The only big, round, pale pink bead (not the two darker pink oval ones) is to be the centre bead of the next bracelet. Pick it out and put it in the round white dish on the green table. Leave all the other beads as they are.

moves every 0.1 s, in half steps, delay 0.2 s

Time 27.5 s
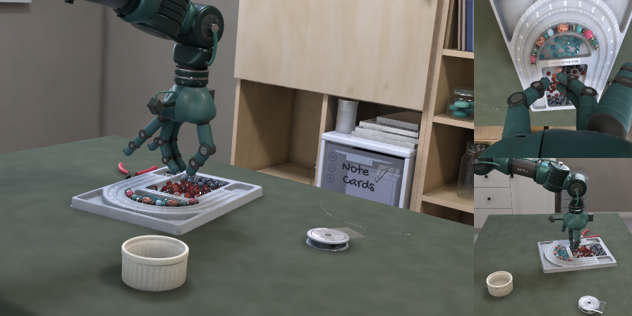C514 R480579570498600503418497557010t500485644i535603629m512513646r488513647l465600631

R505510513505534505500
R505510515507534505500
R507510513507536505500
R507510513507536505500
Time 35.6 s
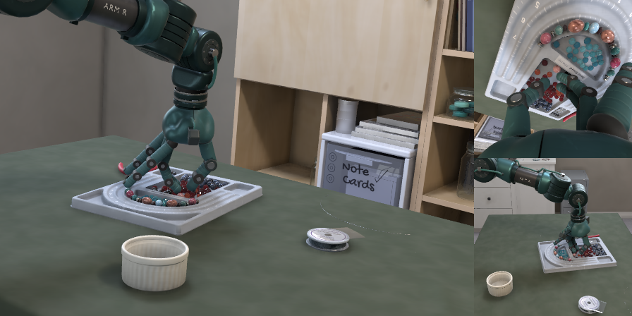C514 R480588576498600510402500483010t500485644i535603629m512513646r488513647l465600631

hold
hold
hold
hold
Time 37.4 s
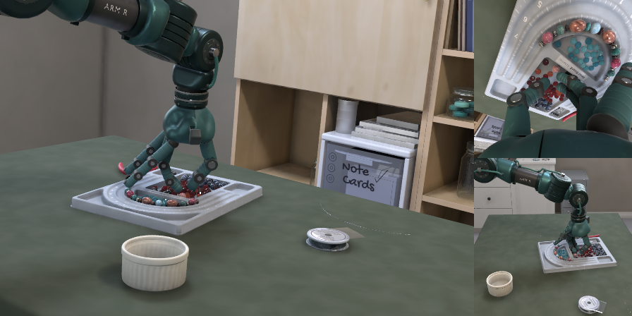C514 R480588576498599510403500476010t500485644i535603629m512513646r488513647l465600631

R497498495500464500500
R499500494500464500500
R498500492500464500500
R497504495500466500500
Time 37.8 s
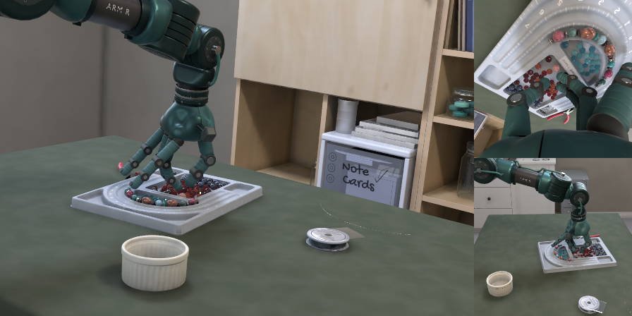C514 R479587575495599510411500455010t500485644i535603629m512513646r488513647l465600631

R497506496500478500500
R500508498
hold
R502502502
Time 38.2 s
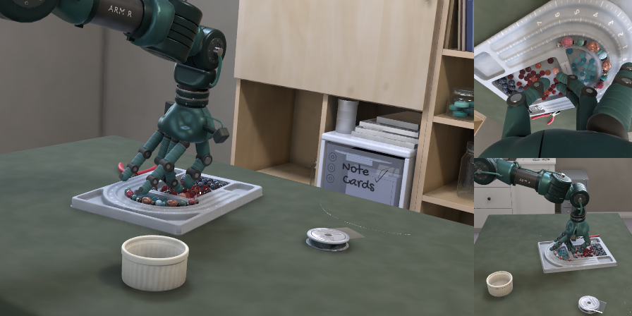C514 R478588574493599508424500436010t500485644i535603629m512513646r488513647l465600631

hold
R502502502
R502500502
R502500502
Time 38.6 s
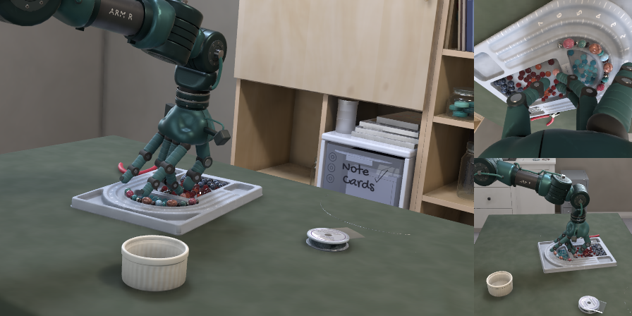C514 R479588574493599508423500436010t500485644i535603629m512513646r488513647l465600631

R502500502
hold
R502502502
hold
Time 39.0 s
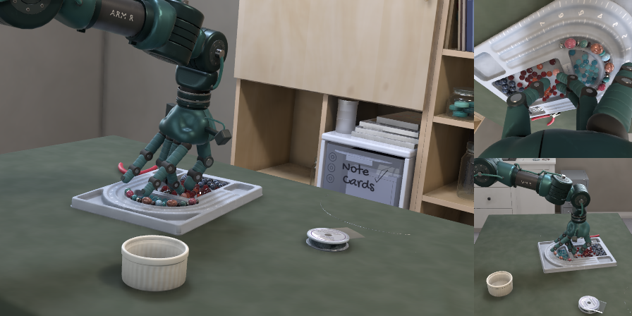C514 R479588575493599508423500436010t500485644i535603629m512513646r488513647l465600631

R502500502
hold
R500500502
hold
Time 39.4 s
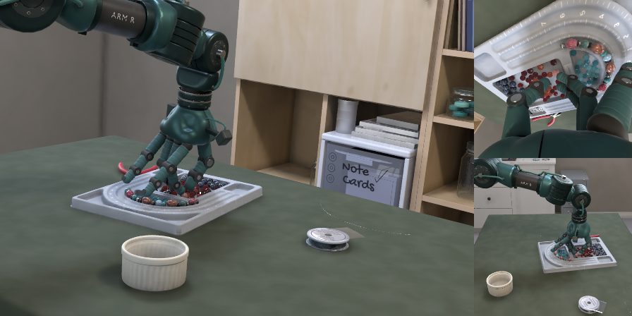C514 R480588575493599508423500436010t500485644i535603629m512513646r488513647l465600631

hold
hold
R502500500500514500500
R502498500498530500500
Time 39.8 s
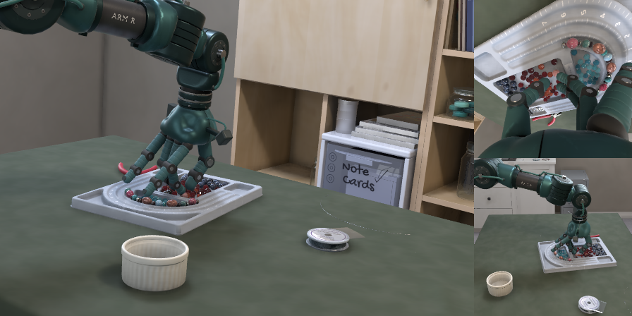C514 R480589575493599508423500436010t500485644i535603629m512513646r488513647l465600631

R502498500496538499500
R500498500494538499500
R500498500496538501500
R502500500496538501500
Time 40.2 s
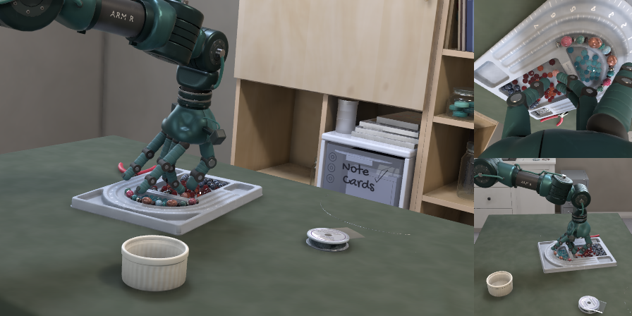C514 R480588575495600508414500450010t500485644i535603629m512513646r488513647l465600631

R502500500496538499500
R500500500494538499500
R502498500496538499500
R502500498496538501500
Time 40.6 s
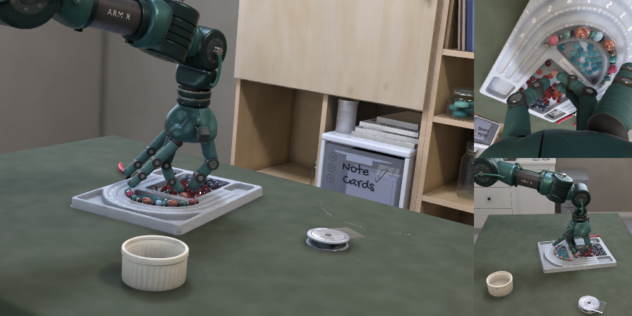C514 R480588575497600505402498478010t500485644i535603629m512513646r488513647l465600631

R502500498496538501500
R504502497494538501500
R504502497494538499500
R501502496496534499500
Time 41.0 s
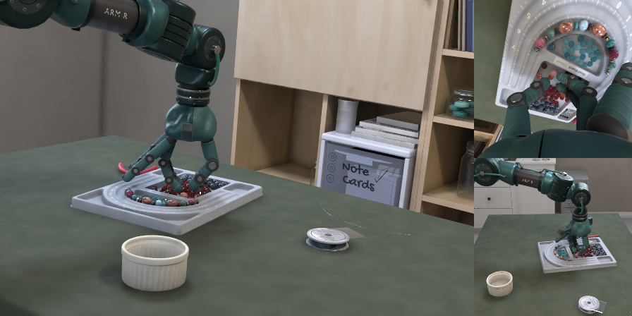C514 R480588574498600503400498502010t500485644i535603629m512513646r488513647l465600631

R500500498498522500500
hold
hold
hold
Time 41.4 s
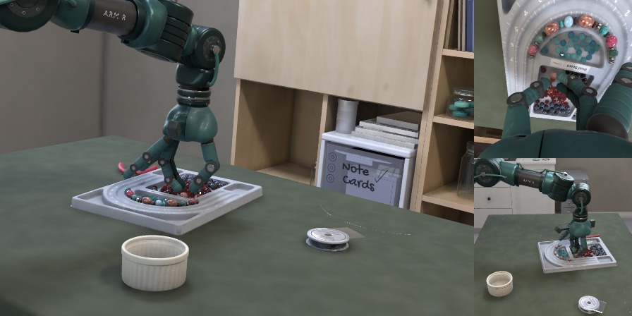C514 R481588574498600501403498526010t500485644i535603629m512513646r488513647l465600631

R500502500500500498500
R500504498500502498500
R498506498500504498500
R500506500
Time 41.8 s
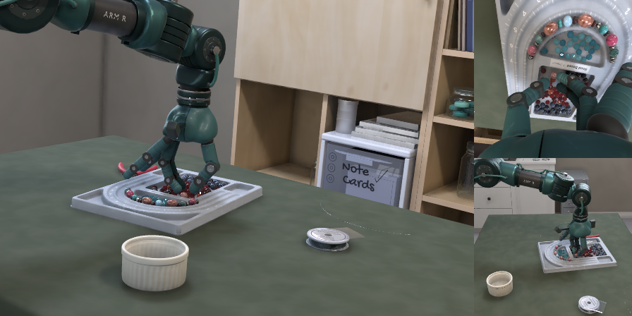C514 R481589574499600501404499526010t500485644i535603629m512513646r488513647l465600631

R498506500500502500500
R498506500500504500500
hold
R498504500
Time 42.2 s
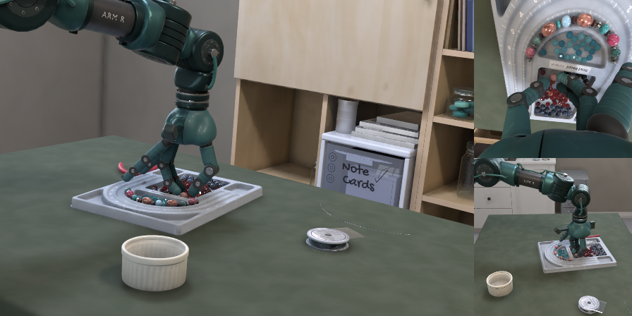C514 R481590574499600501404499528010t500485644i535603629m512513646r488513647l465600631

R500504500
hold
R502502500
hold
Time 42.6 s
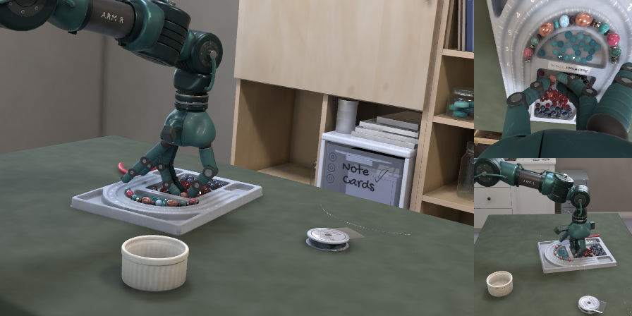C514 R480591574499600501404499529010t500485644i535603629m512513646r488513647l465600631

hold
R500500500
hold
hold
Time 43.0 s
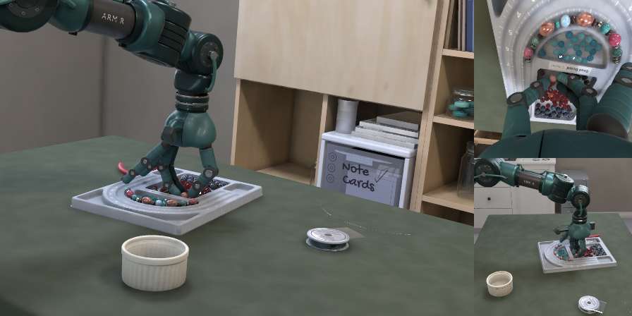C514 R481591574499600501404499529010t500485644i535603629m512513646r488513647l465600631

hold
hold
hold
Rt500502500m500498500r500497500l500502498
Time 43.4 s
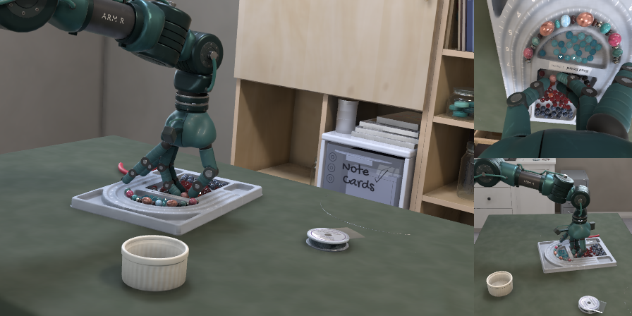C514 R481591574499600501404499529010t500485644i535603629m512513646r488513647l465600631

Rt500501500m500499500r500499500
Rt500502499i500498502r500498499l500500499
Rt500502500i500499500m500498500r500498500l500503497
Rt500501500m500499500r500499500l500503497
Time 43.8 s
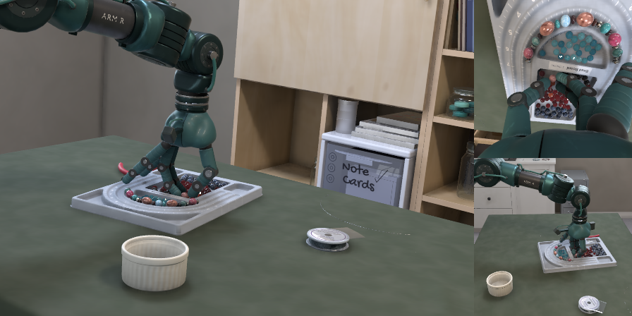C514 R481591574499600501404499529008t500486644i535603629m512513646r488512647l465600632

Rt500502500i500499501r500499500l500502498
Ri500499501m500498499r500498499l500501499
Rl500499500
Ri500499501
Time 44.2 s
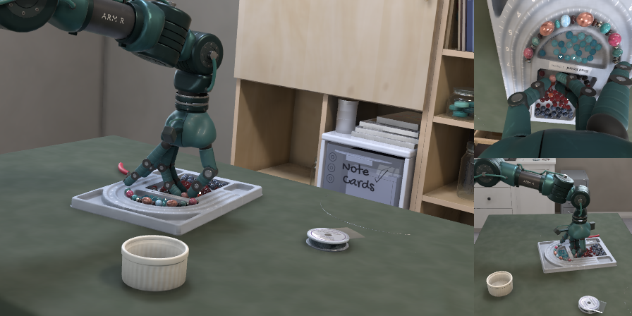C514 R481591574499600501404499529006t500487644i535599633m512512647r488511646l465598633

Rl500501499
hold
Rt500502499i500499501
R500498500
R500494500
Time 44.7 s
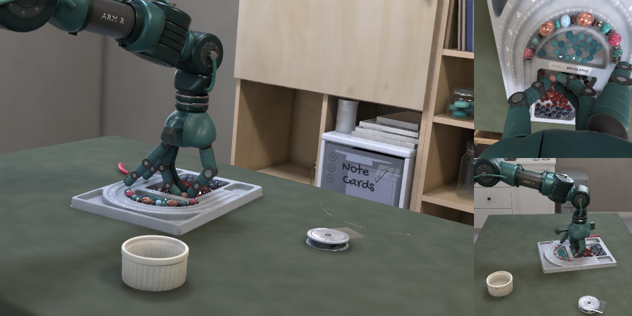C514 R481591574499600501404499529005t500487644i535598633m512512646r488509646l465594637

R500486500
R500478500
R497466496
R496456491
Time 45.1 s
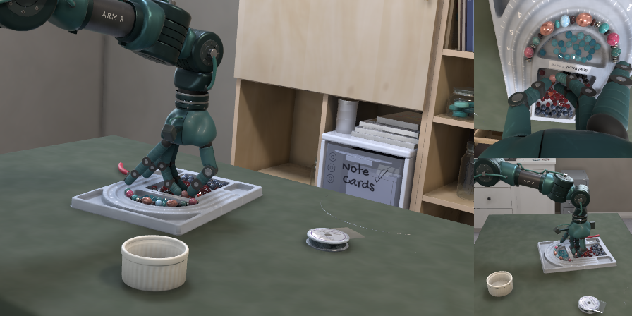C514 R481590574499600501404499529005t500488644i535598634m512512646r488509646l465594637

R493450477
R488452460
R488456439
R488462421
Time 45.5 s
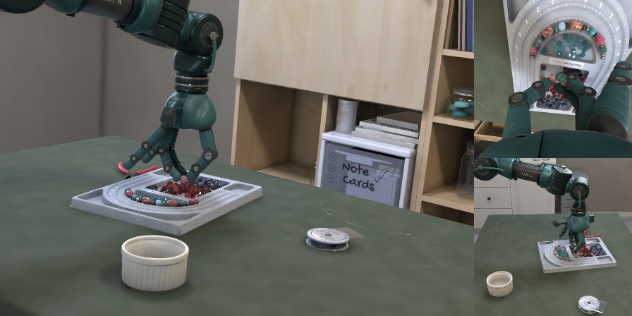C514 R480581571499600501404499529005t500488644i535598634m512512646r488509646l465594637

R491470404
R493474393
R496482387498500500500
R496486387
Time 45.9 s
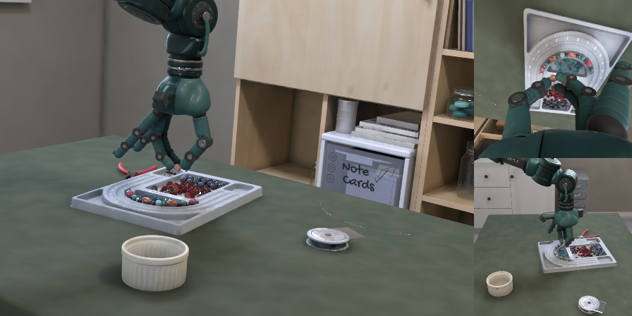C514 R477573553499600501404499529005t500488644i535598634m512512646r488509646l465594637

R497490384
R499492384
R500496386
R499500384
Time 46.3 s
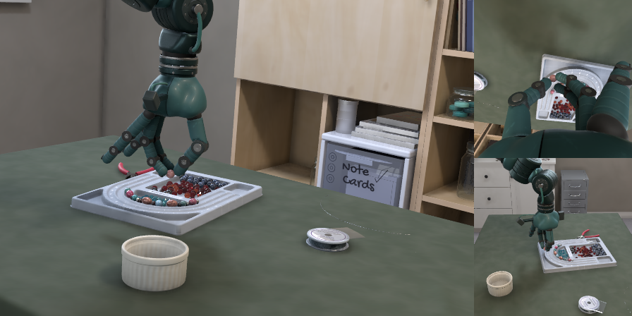C514 R477570532500600501404500529005t500488644i535598634m512512646r488509646l465594637

R498504386
R498506388498500498500
R500508396
R498514409
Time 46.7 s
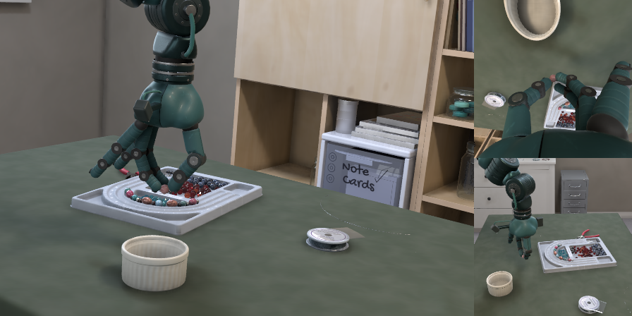C514 R476570508499600501404499529005t500488644i535598634m512512646r488509646l465594637

R500518427
R499524443
R499526464
R498524480
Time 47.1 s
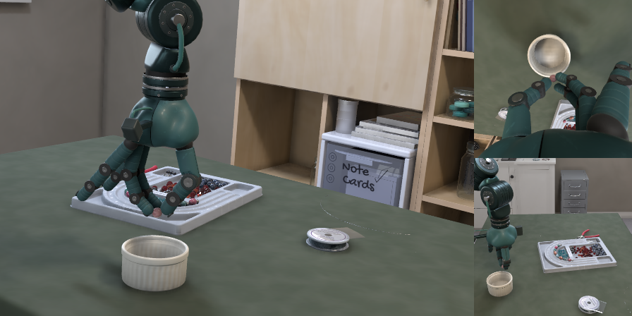C514 R476573489500600500404500529005t500488644i535598634m512512646r488509646l465594637

R498516492
hold
hold
hold
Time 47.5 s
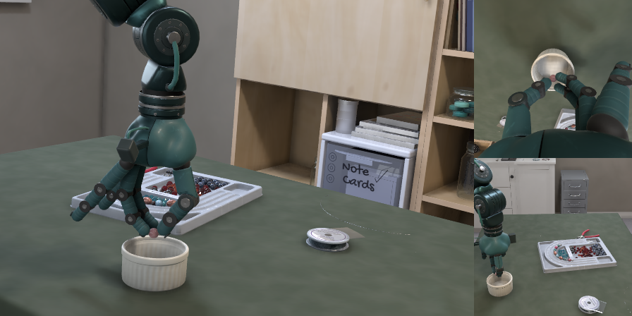C514 R476578484500600500404500529005t500488644i535598634m512512646r488509646l465594637

hold
R504512501
R504526501
R504534499
R502534500
R500530500
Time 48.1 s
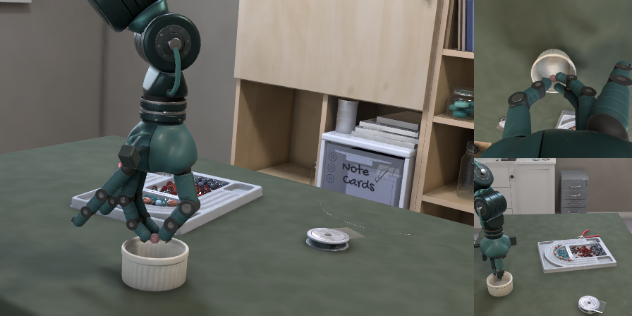C514 R476580484500600500404500529005t500488644i535598634m512512646r488509646l465594637

R500522500
R500514500
R500508500
R500504500
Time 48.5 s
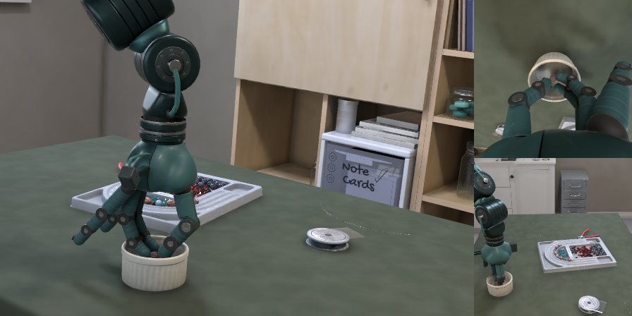C514 R477586484500600500404500529005t500488644i535598634m512512646r488509646l465594637

hold
hold
hold
Rt500501500m500499500l500502499
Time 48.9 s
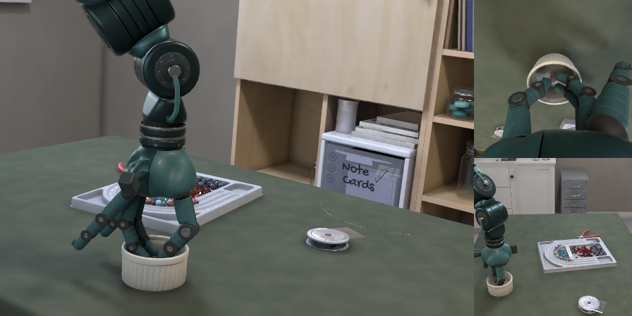C514 R476587484500600500404500529005t500488644i535598634m512512646r488509646l465594637

Rt500499500m500499500l500501500
R500496500m500501500r500501500
R500488500
R500474500
R500460500
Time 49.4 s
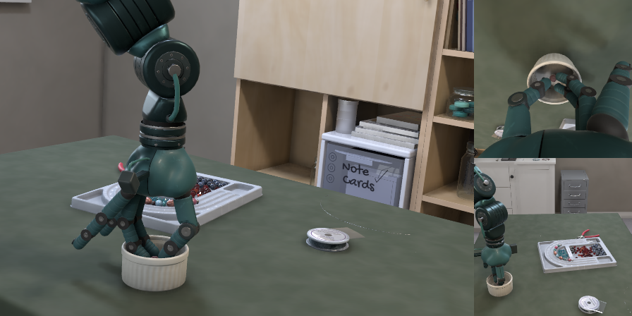C514 R476587484500600500404500529006t500487644i535598634m512513646r488509645l465594637

R500444500t500496500i500503498m500503500r500505500l500505496
R500428500t500492500i500504497m500507500r500509501
R500418500t500489500i500504496m500510500r500512501
R500418500500500502500t500487500m500512500r500513501l500504496
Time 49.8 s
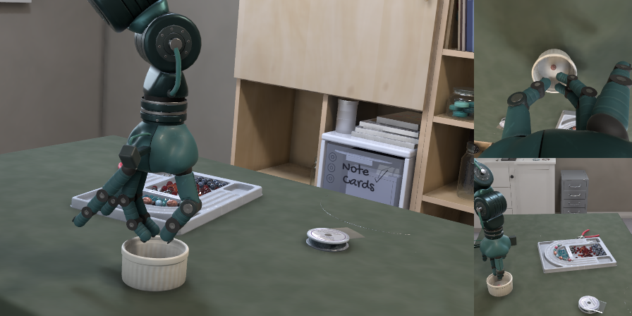C514 R477577484500600500404501529009t500486644i535598633m512514646r488512646l465594636

R500426500t500488500m500510500r500511500l500504497
R500446500i500502498r500507500
R500468500
Rl500504497
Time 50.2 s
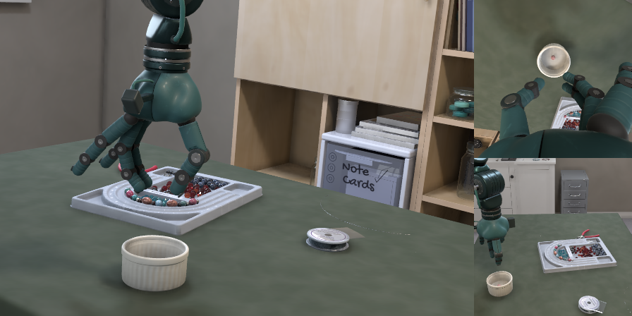C514 R476560484500600500404500529035t500473644i535602630m512527646r488526646l465597634

R500496500l500504496
Rl500504496
hold
hold
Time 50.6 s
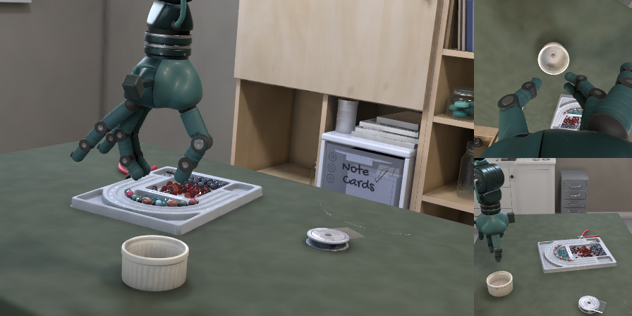C514 R476558484500600500404500529039t500470644i535602629m512528646r488528646l465600631

hold
hold
hold
hold
